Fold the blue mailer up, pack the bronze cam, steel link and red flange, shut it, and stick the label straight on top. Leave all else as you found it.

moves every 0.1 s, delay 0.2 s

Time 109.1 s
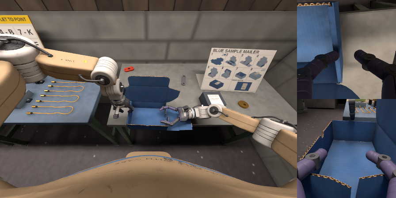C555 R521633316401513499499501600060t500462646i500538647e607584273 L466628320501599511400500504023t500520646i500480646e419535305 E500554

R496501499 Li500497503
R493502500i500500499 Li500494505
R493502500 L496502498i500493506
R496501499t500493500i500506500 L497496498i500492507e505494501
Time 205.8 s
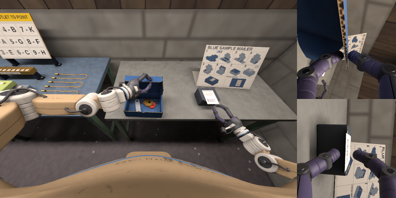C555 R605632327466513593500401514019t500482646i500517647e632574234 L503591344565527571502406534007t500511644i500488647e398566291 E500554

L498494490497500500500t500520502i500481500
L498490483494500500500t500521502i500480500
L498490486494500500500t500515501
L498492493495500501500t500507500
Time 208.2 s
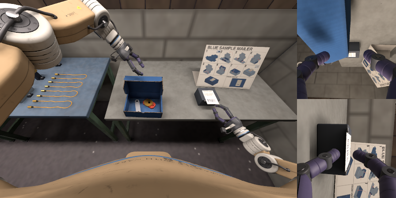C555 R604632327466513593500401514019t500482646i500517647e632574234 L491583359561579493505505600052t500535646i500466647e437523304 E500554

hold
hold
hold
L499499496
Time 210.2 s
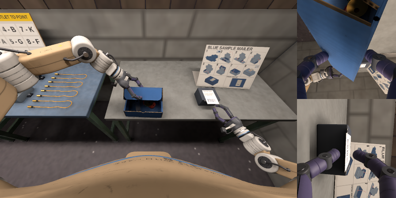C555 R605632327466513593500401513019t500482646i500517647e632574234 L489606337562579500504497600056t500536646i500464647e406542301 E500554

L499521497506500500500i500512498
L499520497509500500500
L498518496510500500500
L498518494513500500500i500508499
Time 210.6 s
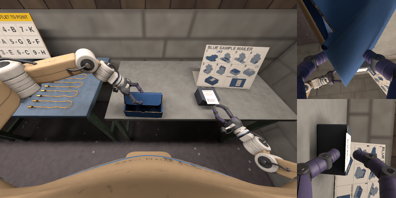C555 R605632327466513593500401513019t500482646i500517647e632574234 L489614336562578505504491600052t500533645i500465646e404548300 E500554

L498517492515500499500
L498517490518500499500
L498516488517500499500i500507499
L498508489503500500500t500500501i500504500
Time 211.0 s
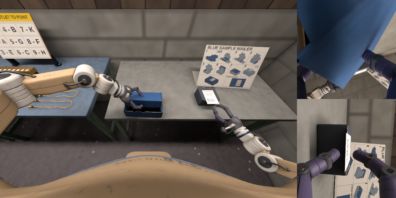C555 R605632327466513593500401513019t500482646i500517647e632574234 L489621334563575521504470595049t500532645i500466646e398554296 E500554

L498499492487500501500i500502500
L499496494482500501500t500498500i500501500
L500497495484500501500t500494499i500503499
L500499495484500501500t500491499i500507499
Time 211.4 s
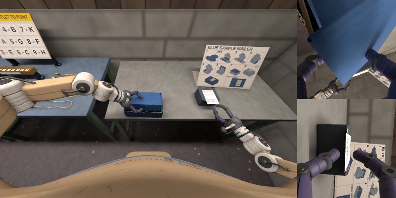C555 R605632327466513593500401514019t500482646i500517647e632574234 L489623330562576520504472596056t500538646i500466647e396558293 E500554

L499502494484500501500t500492499i500507499
L498506493487500500500t500492499i500507499
L498511492491500500500t500493499i500506499
L499514493t500496499i500503499
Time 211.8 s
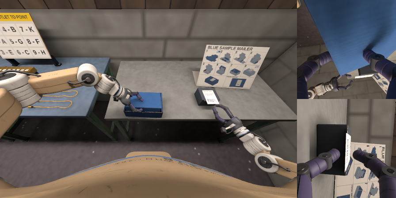C555 R605632327466513593500401514019t500482646i500517647e632574234 L489624328561579503503494600045t500533646i500471646e400555297 E500554

L499514495t500505501i500491502
L499509497t500507501
L499503498500500500500t500507501i500492501
Lt500507501i500497500
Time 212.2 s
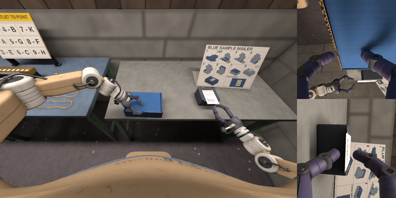C555 R605632327466513593500401514019t500482646i500517647e632574234 L489629326562579498503500600044t500531645i500471646e402558297 E500554

Lt500507501
L499499501
L499489501t500507502
L498478502t500499501i500505500e498484504
L497478502e497484503
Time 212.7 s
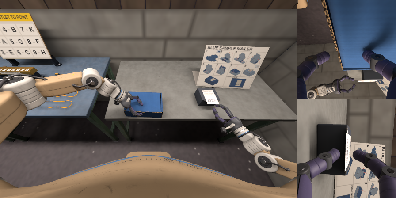C555 R605632328466513593500401513019t500482646i500517647e632574234 L489629325562579498504499600052t500534645i500466647e402558297 E500554

L495485502i500505500
L494491504500499500500t500494500i500505500
L490493508500497500500t500494500i500505500
L478494518499494500500t500494500i500505500
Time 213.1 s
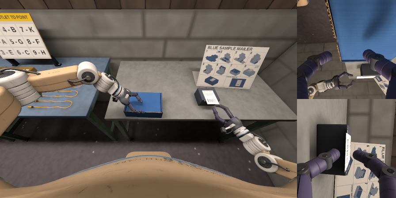C555 R605632327466513593500401513019t500482646i500517647e632574234 L488623326561579498503500600047t500533646i500470647e401553297 E500554

L466493529499492501500t500494500i500505500
L460493535500491501500t500494500i500505500
L458493537501490500500t500494500i500505500
L457493537501489499500t500494500i500505500
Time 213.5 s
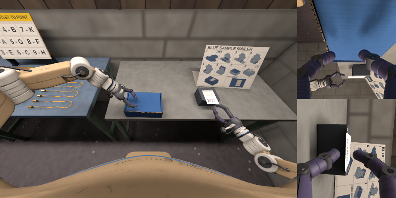C555 R605632327466513593500401513019t500482646i500517647e632574234 L479620335561579502495501600034t500526647i500476647e397550296 E500554

L459493535501489499500t500494500i500505500
L476495520t500494500i500505500
L491498506t500494500i500505500
Lt500494500i500505500
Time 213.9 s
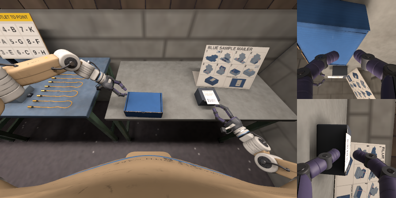C555 R605632327466513593500401514019t500482646i500517647e632574234 L461617351560579512480500598020t500518646i500481647e394547295 E500554

Lt500494500i500505500
L500499498500499500500t500494500i500505500
Lt500494500i500505500
R499499504 L499498499i500505500
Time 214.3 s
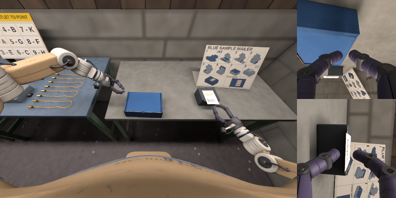C555 R605632327466513593500401513019t500482646i500517647e632574234 L459617353560579513479500598007t500511647i500487647e394547295 E500554

R500500514 Li500505500
R501501521 Lt500495498i500506498
R501501523 Lt500486493i500520490
R500500517 Lt500492496i500512495
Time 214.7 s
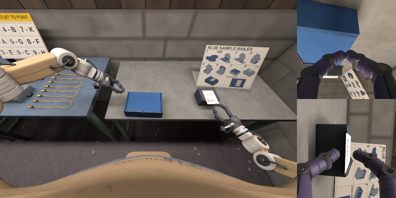C555 R605632330466512593500401513019t500482646i500517647e631576235 L459617353560579514478500597000t500506647i500492647e393547295 E500554

Lt500497498i500506497
Li500505498
Lt500497498
Li500505498
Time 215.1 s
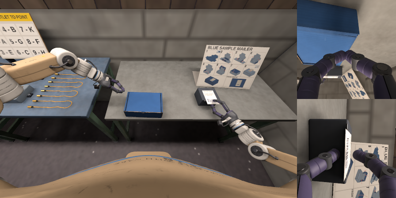C555 R605633337466512593500401513019t500482646i500517647e630578238 L459617353560579514478500597000t500505646i500493647e393547295 E500554

Li500504498
hold
R500499499 Lt500497499
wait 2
Lt500497498
hold
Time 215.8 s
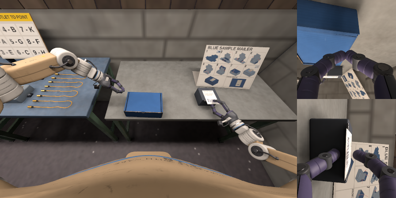C555 R605633337466513593500401513019t500482646i500517647e630578239 L459617353560579514478500598000t500505646i500492647e393547295 E500554

Rt500505500i500495500
Li500504498
Rt500505500i500495500 Lt500498499
Rt500505500i500495500
Rt500505500i500495500
Rt500505500i500495500
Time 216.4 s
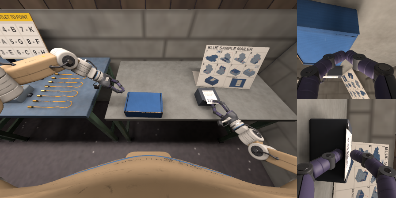C555 R605633337466513593500401513009t500487646i500513647e630578239 L459617353560579514478500598000t500506646i500493646e393547295 E500554

Rt500505500i500495500
Rt500501500i500499500
Rt500511495i500482491
Rt500521487i500467479
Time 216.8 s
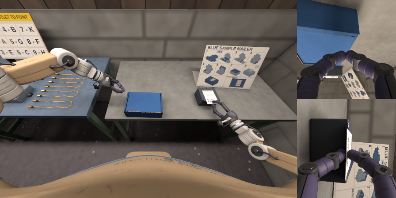C555 R605633337466513593500401514000t500493646i500508647e630578239 L459617353560579514478500598000t500506646i500493646e393547295 E500554

Rt500529480i500459467 Li500503499
Rt500528481i500460469
R500497497i500460469
R500490493
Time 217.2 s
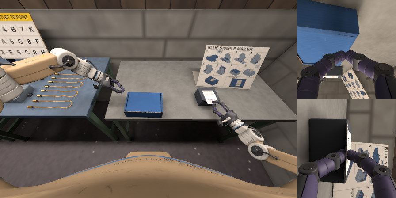C555 R605633337466512593500401513000t500495645i500506646e630578239 L459617353560579514478500598000t500506646i500493646e393547295 E500554

R500481489
R500469484t500526483
R499462486
R496466489
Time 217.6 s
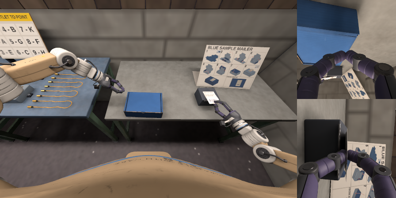C555 R605628334466513593500401514000t500495644i500505645e632574237 L459617353560579514478500598000t500506646i500492646e393547295 E500554

R492473492
R487479495
R481483497500500500500
R469486499
